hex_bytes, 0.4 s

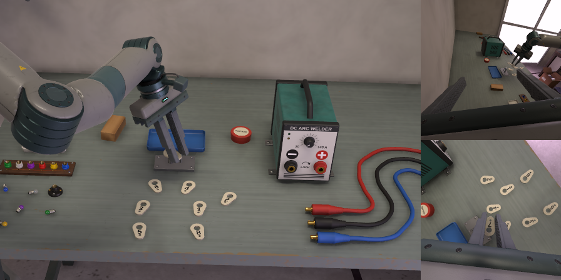R -46 871 1169, 30 95 -6, -66 16 -74, 21. L -425 651 1551, 87 37 -34, -21 -34 -92, 128. Camera 964, 2 58 81, 100 -3 0

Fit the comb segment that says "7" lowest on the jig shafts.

6AA5E682D8527561DEE0B8007FF800800800800000
